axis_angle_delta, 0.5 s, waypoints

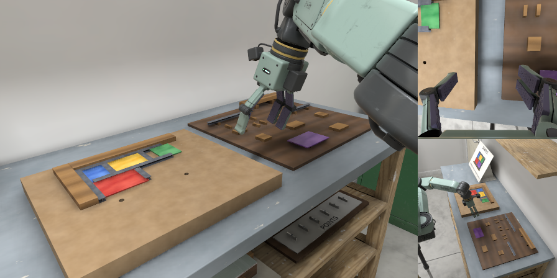R 578 145 92, 29 13 -95, 3 -99 -12, 102. Base. Camera 174 593 313, 73 -57 -39, -62 -78 -3

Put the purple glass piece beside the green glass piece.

position: -3.8 -15.9 -1.1; rotation: -0.98 -0.01 -0.19 8.0
base: 0.0 0.0 0.0
